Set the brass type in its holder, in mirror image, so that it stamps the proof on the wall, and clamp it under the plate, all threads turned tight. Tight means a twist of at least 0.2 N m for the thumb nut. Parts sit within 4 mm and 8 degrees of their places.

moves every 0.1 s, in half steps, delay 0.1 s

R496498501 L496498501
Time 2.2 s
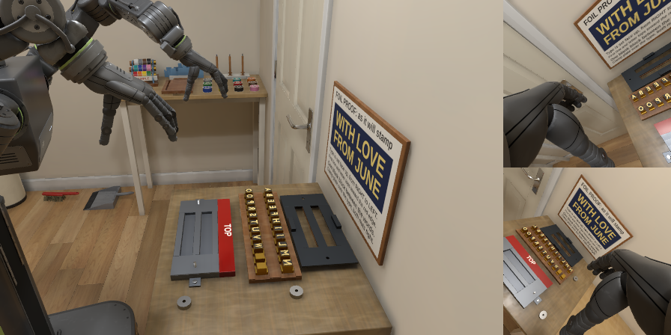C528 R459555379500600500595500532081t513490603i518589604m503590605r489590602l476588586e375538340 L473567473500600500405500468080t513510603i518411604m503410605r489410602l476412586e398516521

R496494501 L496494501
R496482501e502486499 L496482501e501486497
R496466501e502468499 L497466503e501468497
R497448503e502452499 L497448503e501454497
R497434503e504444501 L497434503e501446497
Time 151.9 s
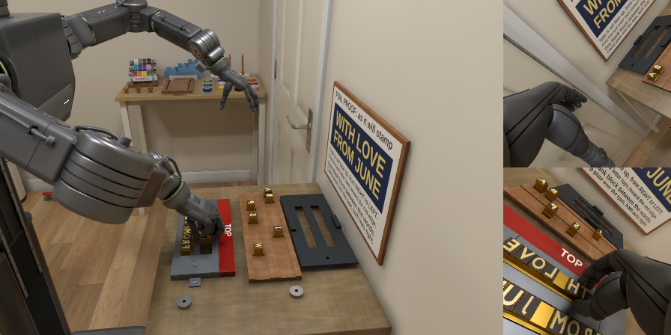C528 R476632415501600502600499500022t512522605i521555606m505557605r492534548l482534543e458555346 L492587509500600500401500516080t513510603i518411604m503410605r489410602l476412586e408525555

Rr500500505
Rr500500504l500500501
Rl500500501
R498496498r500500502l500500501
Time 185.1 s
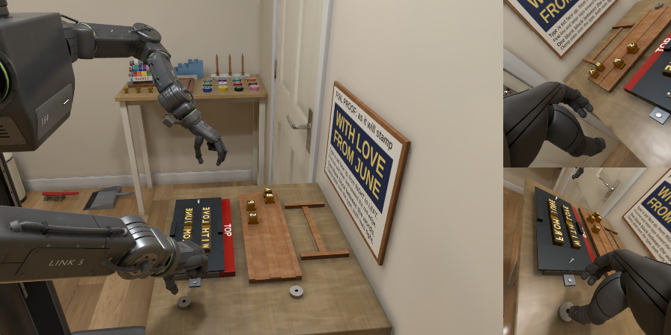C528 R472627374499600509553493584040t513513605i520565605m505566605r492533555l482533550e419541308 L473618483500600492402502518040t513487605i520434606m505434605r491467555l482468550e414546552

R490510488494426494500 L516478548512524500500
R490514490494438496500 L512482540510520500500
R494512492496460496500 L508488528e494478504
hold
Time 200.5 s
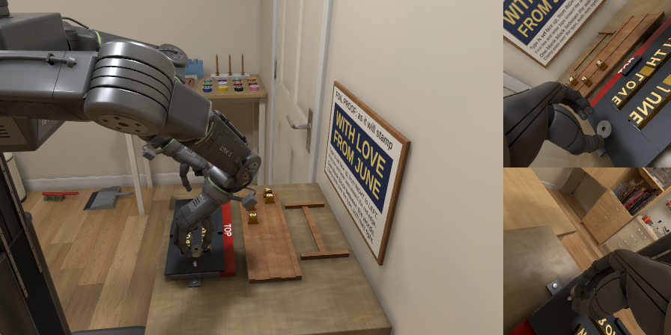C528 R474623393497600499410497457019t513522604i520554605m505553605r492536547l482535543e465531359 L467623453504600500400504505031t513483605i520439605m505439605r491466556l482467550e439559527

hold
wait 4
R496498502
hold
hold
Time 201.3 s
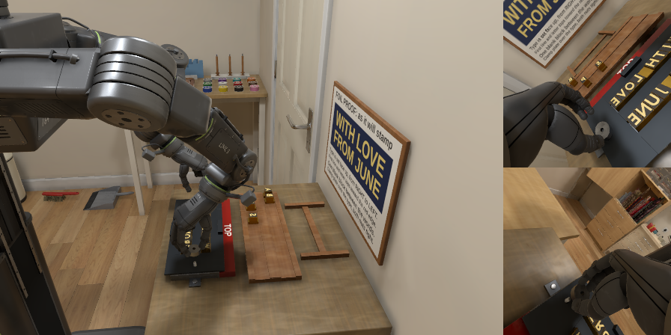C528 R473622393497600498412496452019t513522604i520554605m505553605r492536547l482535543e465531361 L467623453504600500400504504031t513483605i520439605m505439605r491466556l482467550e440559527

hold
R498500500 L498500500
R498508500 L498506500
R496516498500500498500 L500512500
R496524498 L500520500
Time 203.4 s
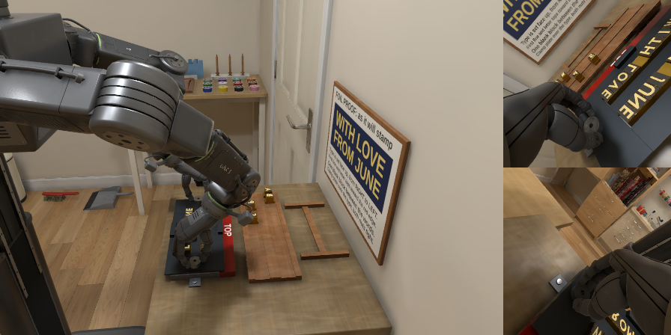C528 R473631393497600499403497475018t512523604i520554605m505553605r492536547l482535543e465537360 L467631453504600500400504506021t513479605i520445606m505445606r491466556l482467550e439563526

R498500500502648500500e444544376 L496500500500516500500t501483495i499507498m500506497r500500498l501500498e500484508
R498500500502654502500e424552364 L496500500500528500500t502474490i498510496m499510494
R498500498502656502500 L498500500500542500500t502474490i498511496m499512494r500500497
R498500498502654502500 L498498502500574500500i498512496m499513494l501500498
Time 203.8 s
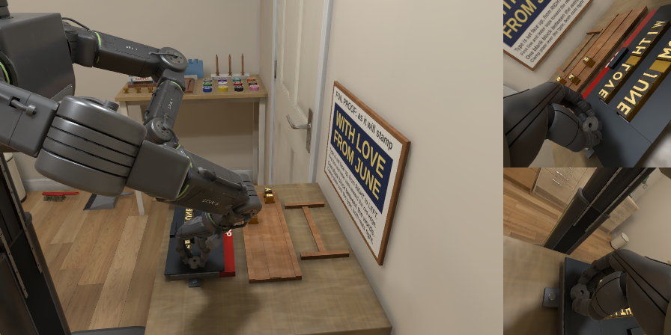C528 R473631393498600502415497552018t513522604i520553605m505552605r492536547l482535543e458542342 L467631452504600500401504517018t513476604i520446605m505445605r491466554l482467549e438561527

R498500498500650500500 L500498502500606500500m500512495r500500498e496424536
R498500500500642500500e422498418 L500498502500626500500r500500498l500500498
R498502498502632500500t505525491 L498498502498630500500r500500498l500500498
R496502498504614500500e452490456 L500496502498614500500
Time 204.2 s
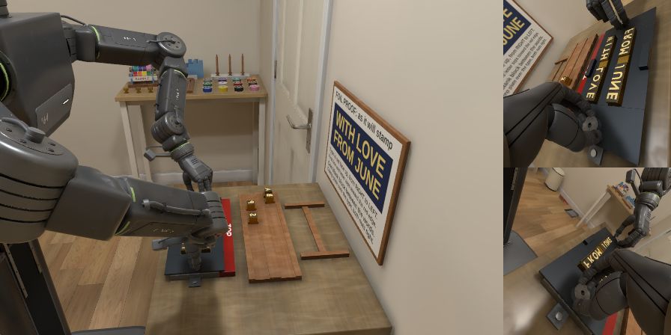C528 R473631393499600501470499596018t511523604i520553605m505553605r492536547l482535543e445544325 L467631452503600499419503559017t514476604i519447605m505445605r492466552l483467547e438551532

R496500500504594498500e466490470 L500496502498596500500r500500498l500500498
R494500502504578500500e464516474 L502496502498580500500
R494500504506568500500 L502496500498570500500
R494500502504562500500 L502496500500562500500t500476490r500499498l500499499e530458444
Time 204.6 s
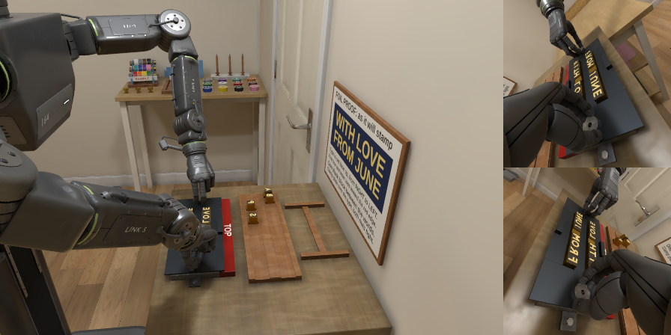C528 R473631393500600502531498595018t512523604i520554605m505554605r492536547l482535543e438543319 L467631453501600496470504595017t514476604i520447605m505445605r492467550l482467545e444535526

R494500502502562498500 L500496500502558500500e520482460
R496502502500568498500 L498498502502562502500
R496502502500586498500t508524491 L498498502502574500500t497474490m500509496r500499499l500499499
R498502502500606498500 L498496500502590500500e516526470
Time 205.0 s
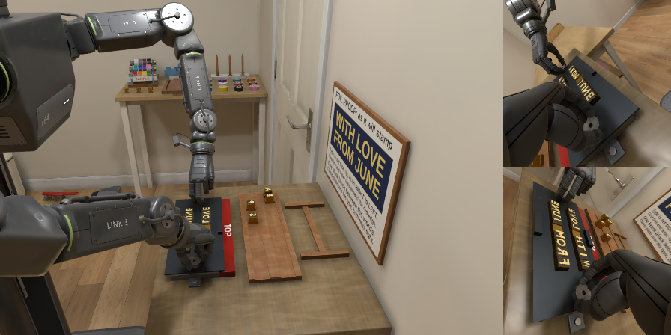C528 R473631393501600502562498578018t510523604i520554605m505554605r492536547l482535543e431550315 L467631452500600496504504600017t516477604i520447605m505447605r492466548l482466544e448530518

R498502502500626496500 L498496500500606500500e516544470
R498500502502622496500 L500498500502618500500
R498500502502588494500e516552528 L500498500502628500500e516578456
L500498500502634498500m500512495r500499499
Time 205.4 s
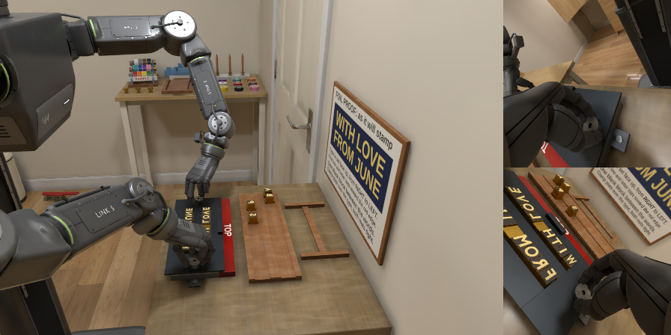C528 R473631393502600500596498527018t511523604i520554605m505554605r492536547l482535543e429561317 L467631453498600496558504581018t513477604i519447605m505446605r492465547l482465543e451535513

R496500502 L502498500502640498500
L500498498502644498500
R496500502500502500500 L500498496502646500500e522506380
L500498496500630502500e516488386
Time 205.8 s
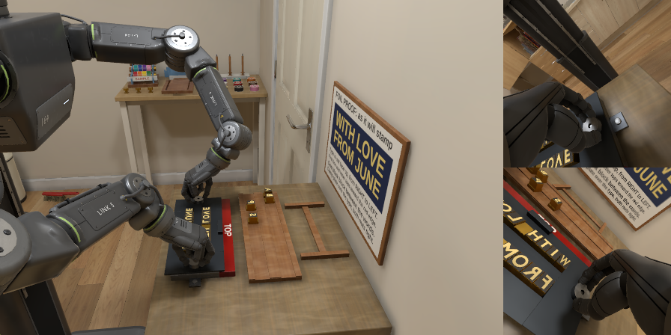C528 R473631393504600501599496513018t513523604i520554605m505553605r492536547l482535543e430564319 L467631453497600499598503517017t512477604i520447605m505445605r492464547l482465543e454543501

L500496498500590502500
hold
hold
hold
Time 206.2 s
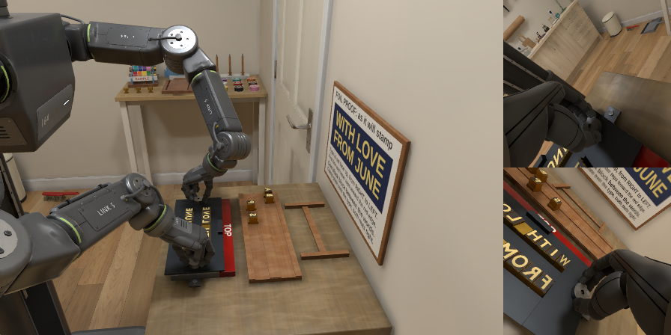C528 R473631393503600501599497513018t513523604i520554605m505553605r492536547l482535543e430564319 L467631453496600501595504470017t512476604i520447605m505445605r492464547l482465543e456541488

hold
hold
R496500504500498500500t503515495i498490497m500494497 L498498498500498498500t500485496i499506498m500508497
R496500504500494500500t500503500i500498500m500499500 L498496498500494498500t500497500i500501500m500502500
R496500504500486500500t500499500i500501500m500501500 L496496498500486498500t500501500i500499500m500499500
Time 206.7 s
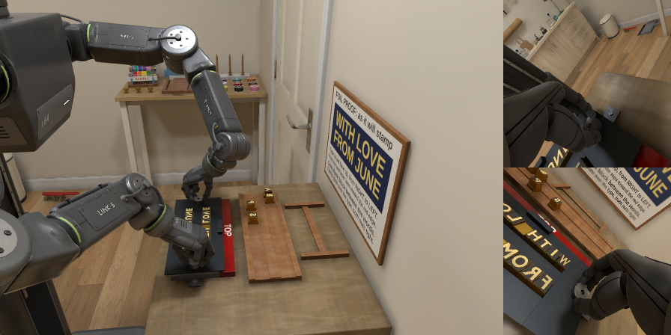C528 R473631393503600501599497513019t513523604i520555606m505554605r492536547l482535543e430564319 L467631453496600502595504469018t512476604i520446605m506445605r492464547l482465543e456541487

R496498504500472500500t500499500i500501500m500501500 L496496500500472500500t500502500i500499500m500499500
R496496504500438500500t500498500i500502500m500502500 L496494500500436500500t500502499i500499499m500499499
R496494502500406500500t500498500i500502500m500502500 L496494502498398500500t500502499i499498499m500498499e490510582
R496494502500386500500t500495500i500505500m500506500r500499502l500499502 L496494502498370500500t500505500i499495500m500495500r500501502l500501502e476522622
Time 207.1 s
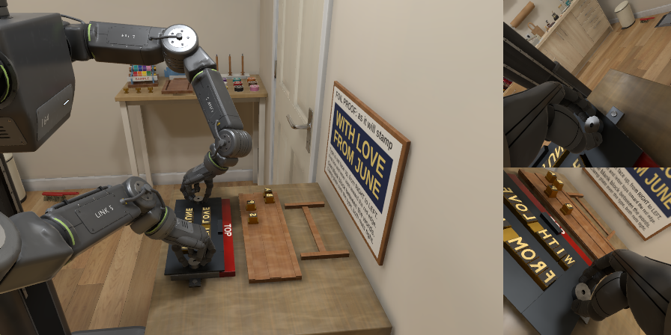C528 R473631393502600501594498534024t513521604i520557606m505557606r492536547l482535543e429562317 L467630452496600501599504489023t512479604i520444605m506443606r492464547l482465543e456541490

R496494502502382498500t500496500i500504499m500505499 L498496504498358500500t500504500i499495500m500496500r500501503l501502503
R500492502504392498500t500498500m500504499r500498505l500498505 L498496504500364500500t500502500i500496500r500503504l501502504
R504492502504406498500m500501500r500499504l500500503 L498498504498374500500i501499500r500501505
R506492498502416496500r500499502l500500502 L498498500498386500500
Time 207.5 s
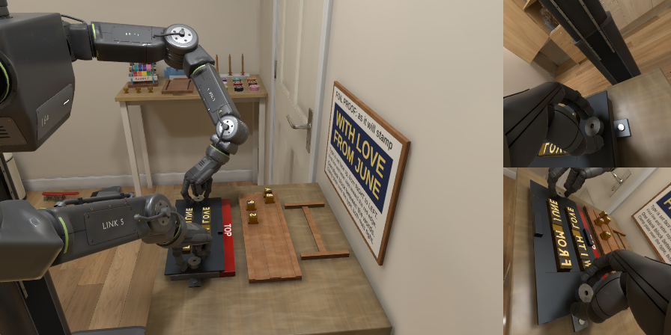C528 R472631393500600502556499583032t513517604i520561605m505562605r492535551l482533546e429552314 L467630453497600499581503559031t512483604i519439605m506438605r492466550l482467546e452543508

R508494496502422496500m500499500r500500502l500500501e544466524 L498498500498400500500r500500502l500500501
R506496498502424498500l500500501 L498498500498410500500r500500502l500500501
R502496502502414500500 L498498502498412500500l500500501
R498494504502396500500r500499503l501499503 L496498502498408500500r500500502l500500501
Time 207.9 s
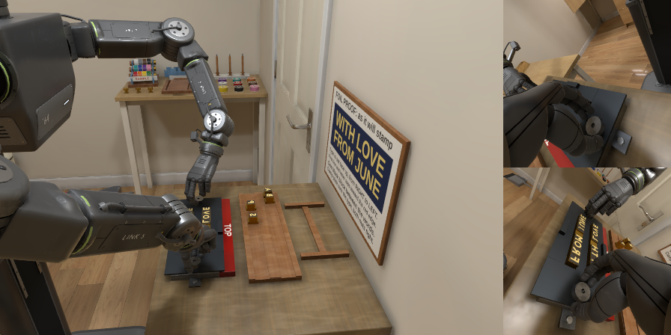C528 R473631392501600502521498598032t513517604i520562605m505562605r492534553l482533548e436545317 L467630452499600498543503590031t512483604i520439605m506438605r492466553l482467548e448540520

R496494506504392500500l501499502 L496498502498414500500l500500501
R496494506504406500500l500500501 L496498502498428500500l500500502
R498496504504424502500e542512542 L498498500498446500500
R498496502502438502500 L498498500500456500500
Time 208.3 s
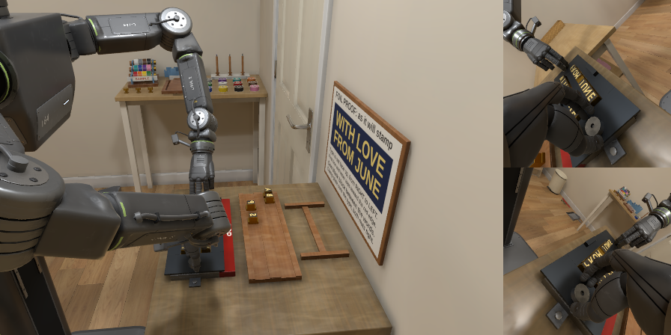C528 R473630393499600503462497593032t513517604i520562605m505561605r492533556l482533550e441550323 L467630453500600496493503600031t512483604i520439605m506438605r492466555l482467549e446533523

R498498502500442500500l501500501 L498498498500460500500
R498498502500440500500 L498498500500456498500e504488490
R498498502500414498500e552500562 L498498500500436498500e496504506
R498498502500384500500e572480592 L498500502500410500500e488530522
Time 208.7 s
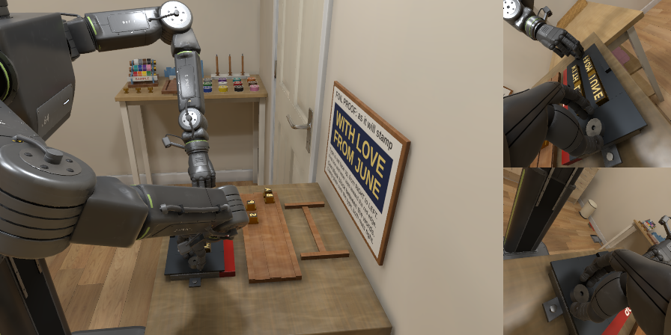C528 R473630393498600503433496575032t513517604i520562605m505561605r492533556l482533550e447551329 L467630452501600495469505595031t512483604i520439605m506438605r492466555l482467550e447529520

R498500504498362500500e586458620 L496502504502384500500t501500501e480572540
R500500502498350500500e584444636 L496506506502368502500t501499501e470622544
R502500500498346500500e572442638 L494508510502358502500
R502500498498352500500e554446628 L492508510502360502500e488632488
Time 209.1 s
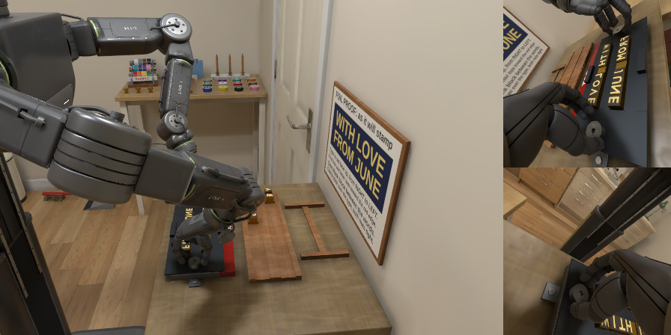C528 R473631393497600502402497520032t513517604i520562605m505561605r492533556l483533550e459546344 L468630451503600496425505566034t511485605i520439605m506438605r492466555l482467550e445538525

R502500496498392500500 L492504506502396500500
R500500496498438500500
L496498498500474498500
R498500498
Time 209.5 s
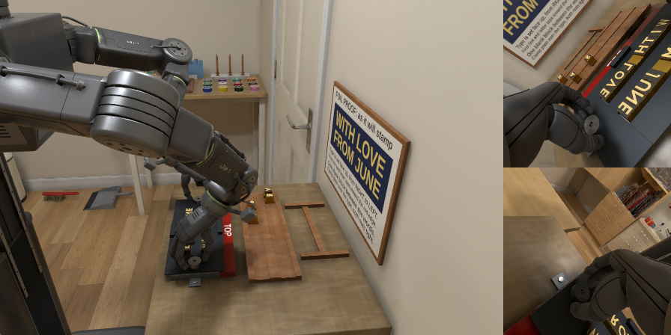C528 R473631393496600499411496455032t513517604i520562605m505561605r492533556l483533550e465540359 L467631453503600500401503510031t513482605i520439605m506438605r492466555l482467550e443554523

hold
hold
Rt500503500i500498500m500498500 L500500500t500495499i500502500m500503500
Rt500508500i500492500m500492500 L500500498500502500500t500493499i500508500m500509500
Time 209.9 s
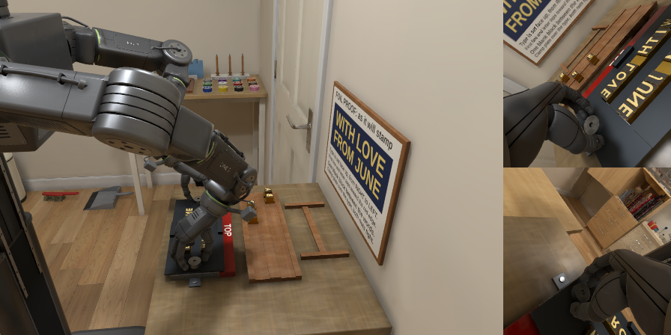C528 R473631393497600499412496453031t513517604i520562605m505561605r492533556l483533550e466539360 L467631453504600500400504507031t513482605i520439605m506438605r492466555l482467550e443555523

R498500498500504500500t500504500i500495500m500496500 L500500498500504500500i500510500m500510500
R498500500500508500500t500508498m500497499r500501499l500500499 L500500498500508500500t500501500i500505500m500505500
R498498500500512500500t501516495i499495498m500495497r500500497l500500498 L498498500500512500500t500496500i499501500m500502499
R498498500500516500500t502524491i498490497m500490496 L498500500500516500500t501486496i499504498m499506497r500500498l500500498
